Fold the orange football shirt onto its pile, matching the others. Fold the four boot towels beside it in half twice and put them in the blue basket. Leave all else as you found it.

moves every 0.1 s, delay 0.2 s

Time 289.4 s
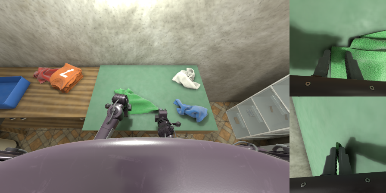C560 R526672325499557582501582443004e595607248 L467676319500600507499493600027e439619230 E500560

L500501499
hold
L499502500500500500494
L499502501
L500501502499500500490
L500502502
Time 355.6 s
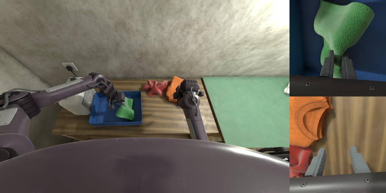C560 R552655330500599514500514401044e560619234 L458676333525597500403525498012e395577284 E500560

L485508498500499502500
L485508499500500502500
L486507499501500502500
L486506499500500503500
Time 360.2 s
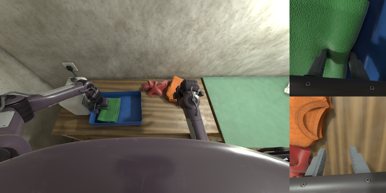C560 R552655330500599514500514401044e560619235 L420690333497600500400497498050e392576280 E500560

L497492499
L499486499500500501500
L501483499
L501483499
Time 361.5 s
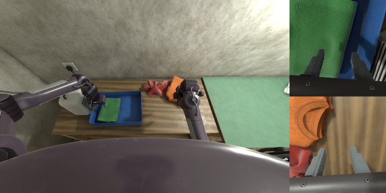C560 R552655330501599514500514401044e560619234 L420678332496600500400496498050e388571279 E500560

L514478500500500498500
L516480501500502498500
L517484502500504498500
L517486505501508499500
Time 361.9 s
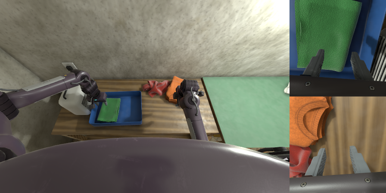C560 R552655330501599514500514401044e560619235 L426669333499600500400499499050e387568279 E500560

L518487507501512500500
L519488510501514500500
L519489513501514500478
L519491515501514500500
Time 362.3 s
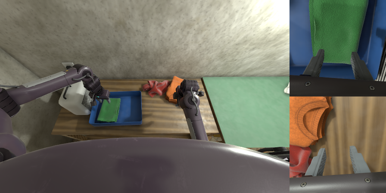C560 R552655330501599514500514401044e560619235 L433664337500600502401500515050e389567283 E500560

L519492515501515500500
L519495515501515500500
L519497515502514501500
L519499513501514502500
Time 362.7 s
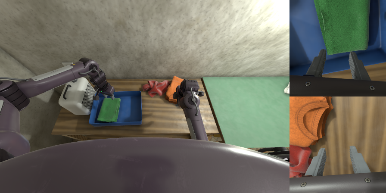C560 R552655330501599514500514401044e560619234 L440661343501600502406500534029e395566289 E500560

L518500513501514502500
L517500513501513502500
L517501512501513502500
L516502512500513502500
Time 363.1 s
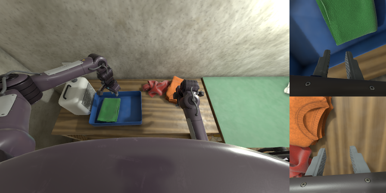C560 R552655330500599514500514401044e560619234 L449661350499600504417497556028e403567296 E500560

L515503512500512502500e524497514
L515503511501510502500
L513504509501509502500
L511504508501509502500
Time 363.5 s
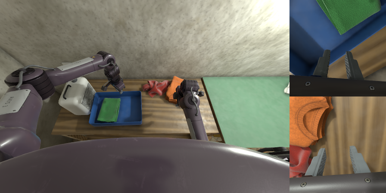C560 R552655330500599514500514401044e560619234 L456662356497600505429495570028e413566301 E500560

L509503507501508501500
L505501503
hold
hold
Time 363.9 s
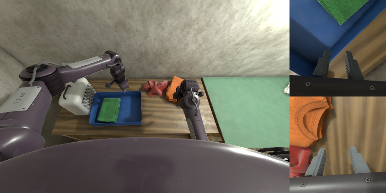C560 R552655330500599514500514401044e560619234 L459664359496600506436493577028e418566303 E500560

hold
hold
B500497500
B500489501
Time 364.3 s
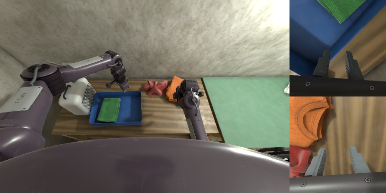C560 R552655330500599514500514401044e560619234 L459664359496600506436493577028e418566303 E500560

B499477502
L504499499 B498464502
B498454502
B498448502
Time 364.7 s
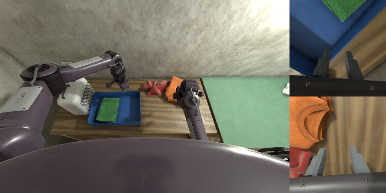C560 R553655330501599514500514401044e565619234 L461664359496600506436493577028e423566303 E500560

B498444503
B498442504
B498443504
B498447503
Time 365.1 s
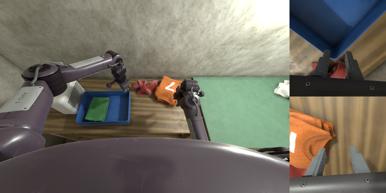C560 R552655330500599514500514401044e560619234 L459664359496600506436493577028e418566303 E500560

B498454502
B498462502
B499472502
B499484501
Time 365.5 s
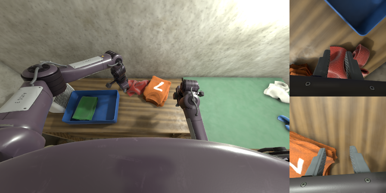C560 R551656330500599514500514401044e560619234 L459664359495600506436493577028e418566303 E500560

hold
hold
hold
hold
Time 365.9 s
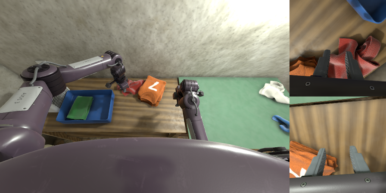C560 R551656330500599514500514401044e559619234 L458664359496600506436493577028e416566303 E500560

hold
hold
hold
hold
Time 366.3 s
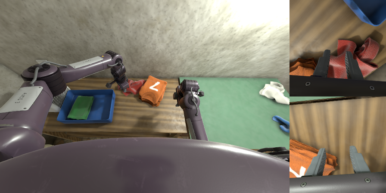C560 R552655330500599514500514401044e560619234 L460664359496600506436493577028e418566303 E500560

hold
L500503502
L500507505
L500510506
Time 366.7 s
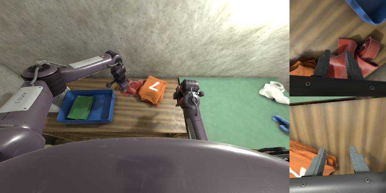C560 R552655330500599514500514401044e560619234 L460664359496600506436493577028e419567304 E500560

L501511508
L501513508500499500500
L500515508
L500516507
